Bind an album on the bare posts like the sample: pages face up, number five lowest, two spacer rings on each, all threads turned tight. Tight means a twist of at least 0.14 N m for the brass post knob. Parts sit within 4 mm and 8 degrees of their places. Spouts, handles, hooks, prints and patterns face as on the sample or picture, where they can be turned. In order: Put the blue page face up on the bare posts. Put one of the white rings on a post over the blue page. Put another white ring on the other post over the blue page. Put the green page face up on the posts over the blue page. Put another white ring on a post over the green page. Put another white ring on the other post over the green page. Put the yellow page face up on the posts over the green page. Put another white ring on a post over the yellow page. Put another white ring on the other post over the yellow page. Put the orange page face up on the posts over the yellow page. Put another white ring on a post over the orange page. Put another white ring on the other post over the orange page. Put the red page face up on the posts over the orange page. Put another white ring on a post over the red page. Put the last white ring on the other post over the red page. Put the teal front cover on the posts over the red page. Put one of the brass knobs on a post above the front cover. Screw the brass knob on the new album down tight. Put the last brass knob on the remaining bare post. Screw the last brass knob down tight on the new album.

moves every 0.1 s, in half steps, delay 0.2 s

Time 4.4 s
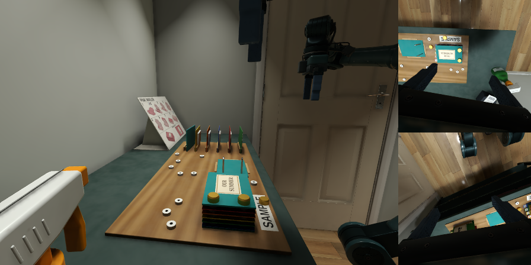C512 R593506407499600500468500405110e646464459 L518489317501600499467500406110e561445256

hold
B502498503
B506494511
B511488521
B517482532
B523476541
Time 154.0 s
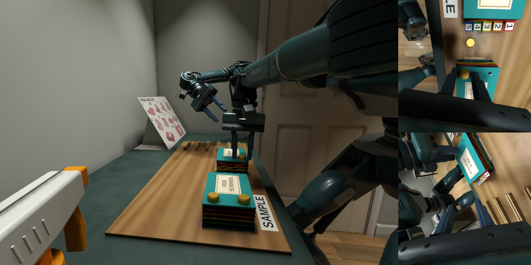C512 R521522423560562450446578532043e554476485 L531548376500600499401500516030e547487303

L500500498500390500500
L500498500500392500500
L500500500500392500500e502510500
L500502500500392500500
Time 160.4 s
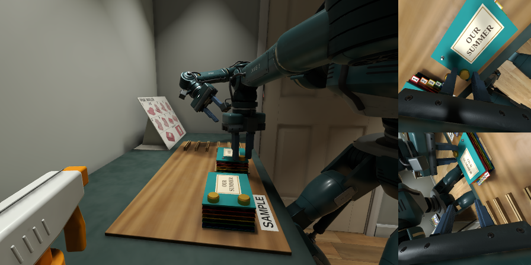C512 R521522423560562450446578532043e554476485 L532548376500600499595500531030e547482304

L500500500500396500500
L500500500500392500500e500502500
L500500500500392500500
L500500500500392500500
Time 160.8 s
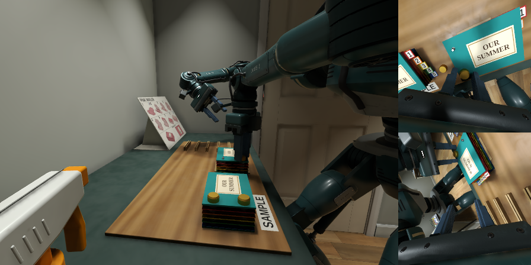C512 R521522423560562450446578532043e554476485 L532548376500600499554500584030e547482303

L500500500500390500500
L500500500500390500500
L500500500500392500500e500502500
L500500500500392500500
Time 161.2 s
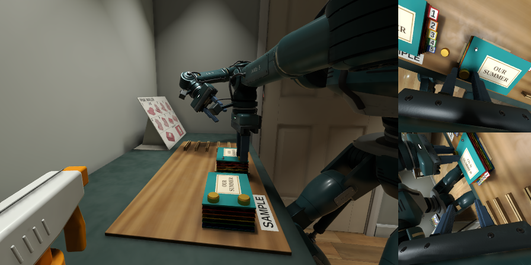C512 R521522423560562450446578532043e554476485 L532548376500600499477501597030e547484303

L500500500500392500500
L500500500500392500500
L500500500500390500500
L498500500500390500500e500502502
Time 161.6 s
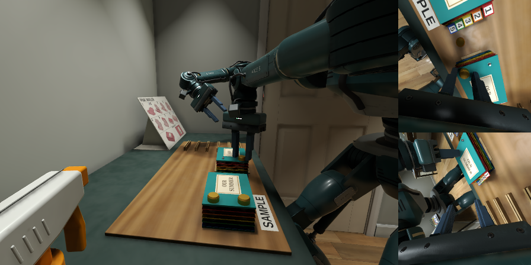C512 R521522423560562450446578532043e554476485 L532548376500600499415501552030e547486303

L500500500500392500500
L500500500500392500500
L500500500500392500500
L500500500500390500500
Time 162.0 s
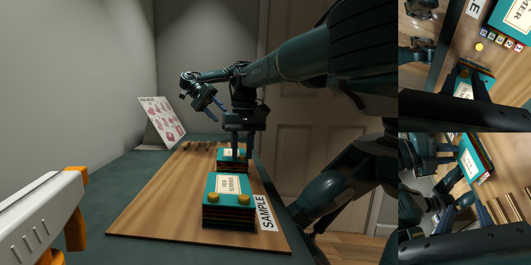C512 R521522423560562450446578532043e554476485 L531548376500600499403500476030e547487303

L500500500500390500500
L500500500500392500500e502508498
L500500498500392500500
L500498498500392500500
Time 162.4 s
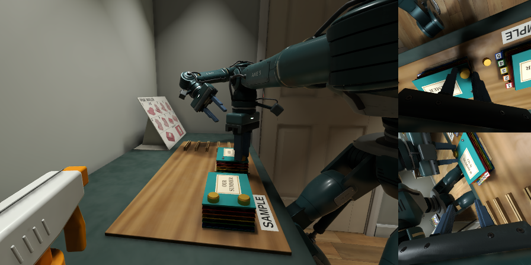C512 R521522423560562450446578532043e554476485 L532548376500600499450500414030e548490303

L500500500500392500500
L500500502500392500500e502510502
L500500500500390500500
L500500500500390500500
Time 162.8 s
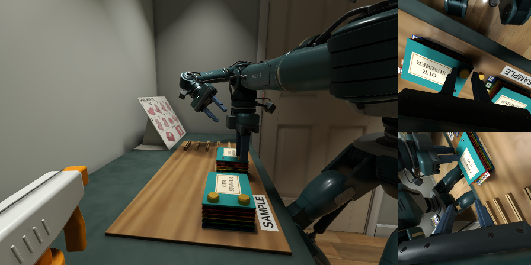C512 R521522423560562450446578532043e554476485 L532548376500600499526499404030e548493303

L500502500502392500500
L500500500500392500500e504514500
L500500498500390500500
L500500500500398500500
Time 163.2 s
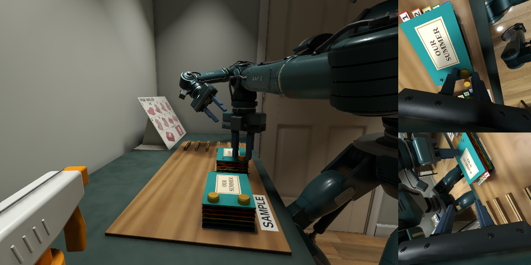C512 R521522423560562450446578532043e554476485 L531548376501600499587499451030e549496303

L500500500500436500500
L500500502500476500500
hold
L500500500500500500481
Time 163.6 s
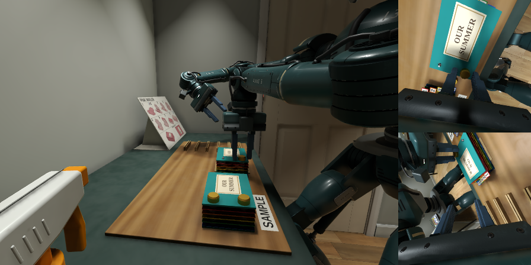C512 R521522423560562450446578532043e554476485 L531548376501600500600499498030e550499304

hold
hold
hold
L498500500500508500500
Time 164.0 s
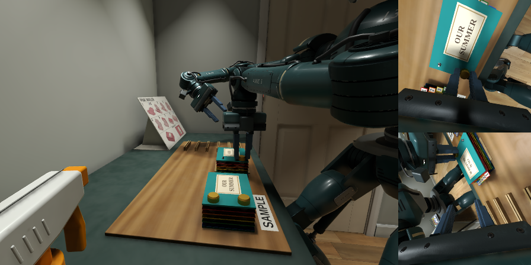C512 R521522423560562450446578532043e554476485 L532548376501600500600499498020e550499304

L498500500500548500500
L500500500500588500500e494478496
L500500500500610502500
L500500500500614502500
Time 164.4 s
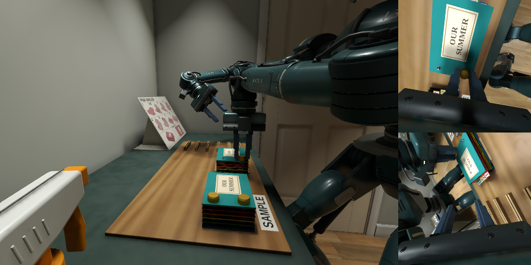C512 R521522423560562450446578532043e554476485 L532548376501600500594499466020e549497303

L498500500500614500500
L498500500500614500500
L498500500500614500500e496482498
L498500500500614500500
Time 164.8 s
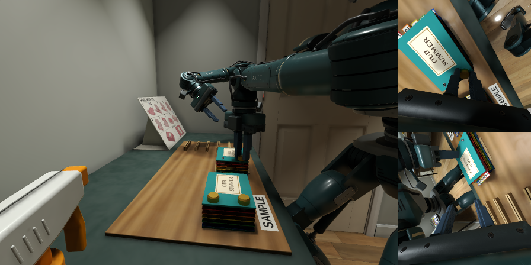C512 R521522423560562450446578532043e554476485 L532548376501600499539499408020e549494303

L498500500500614500500
L500500502500614500500e496482502
L500500502500614502500
L500500502502616502500
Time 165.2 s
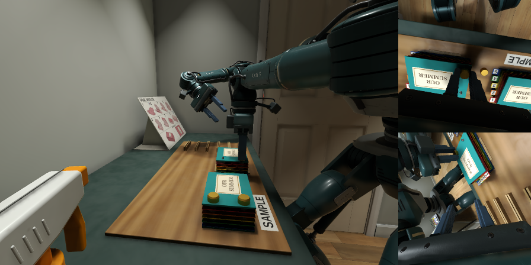C512 R521522423560562450446578532043e554476485 L532548376501600499458500409020e548490303

L500500500502616500500
L500500500500614500500
L500500500498614500500e498486502
L500500500500614500500
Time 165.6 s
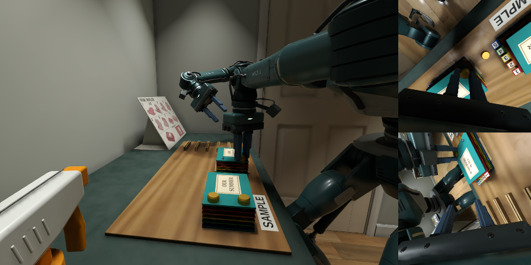C512 R521522423560562450446578532043e554476485 L532548376500600500404500471019e547488303

L500500500500614500500
L500500500500614500500e498488500
L500500502500616500500
L500500502500610500500
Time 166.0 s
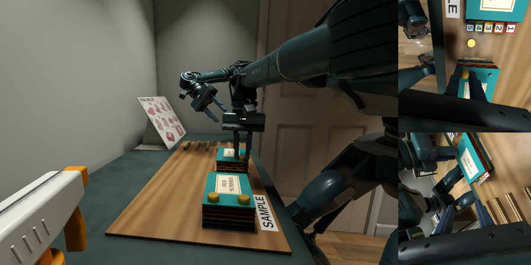C512 R521522423560562450446578532043e554476485 L532548376501600499414501551019e547486303

L500500502500584500500
L500500502502556502500
L498500502502542502500
L498500502500540500500e500490498
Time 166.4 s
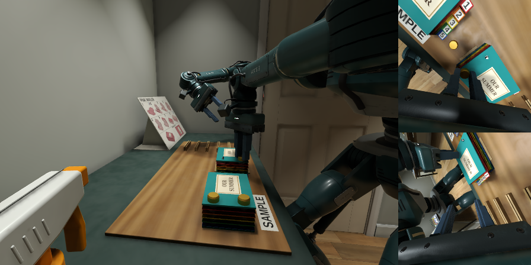C512 R521522423560562450446578532043e554476485 L532548376501600499459501591019e547485303

L498500502500540500500
L498500502500540500500
L498500502502538500500
L498500502502538500500
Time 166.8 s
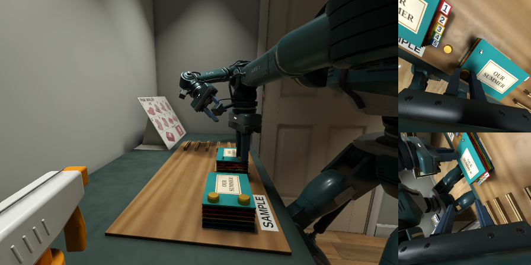C512 R521522423560562450446578532043e554476485 L532548376501600499486501599019e547483303

L498500502502538502500
L498500502500538502500
L498500502500540502500
L498500502500540500500
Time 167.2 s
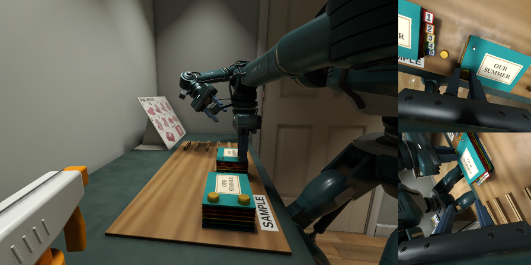C512 R521522423560562450446578532043e554476485 L532548376501600499513501599019e547483303

L498500502502540500500
L500500500500488500500
hold
hold
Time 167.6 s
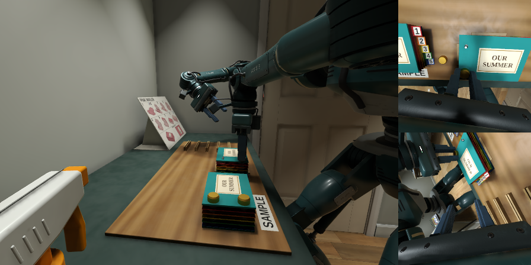C512 R521522423560562450446578532043e554476485 L532548376501600499529501596019e547483303

hold
hold
L498500500500502500500
L498500500500506500500
L500500500500506500500
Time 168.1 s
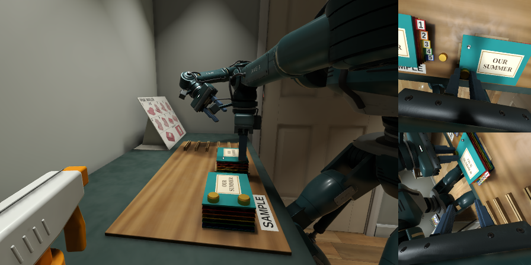C512 R521522423560562450446578532043e554476485 L532548376501600499523501597019e547484303

hold
hold
L500500500500524500500
L500500500500546500500
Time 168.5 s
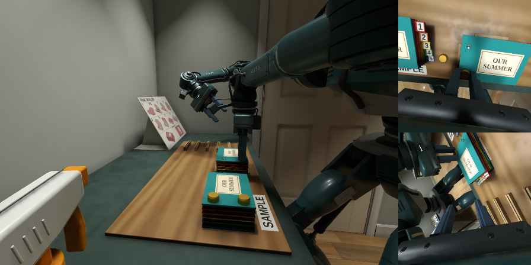C512 R521522423560562450446578532043e554476485 L532548376501600499526501597019e547484303

L500500502500556500500
L500500502500556500500
L500500502500556500500e500490498
L500500502502554500500
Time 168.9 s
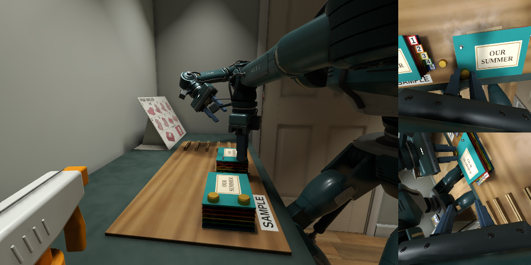C512 R521522423560562450446578532043e554476485 L532548376501600498558501582019e547483304

L500500502502542500500
L502500502500528500500
L502500502500520500500
L502500502500520500500
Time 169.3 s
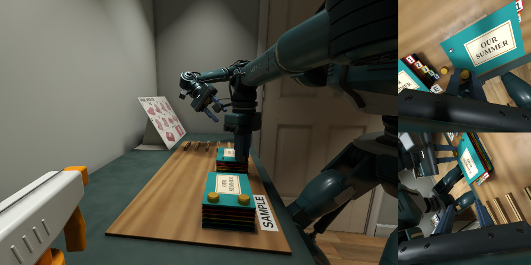C512 R521522423560562450446578532043e554475485 L531548376501600499579500561019e547482304

L502500502502520500500
L502500502502518500500
L502500502500512500500
hold
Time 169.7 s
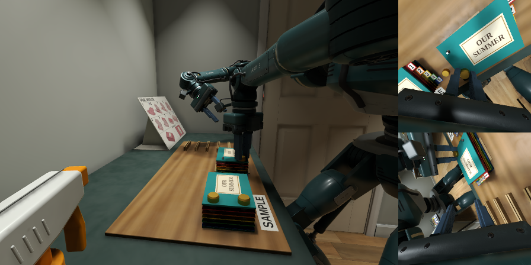C512 R521522423560562450446578532043e554475485 L531548376500600499586500551019e547482303

hold
L502500502502502500515
hold
hold
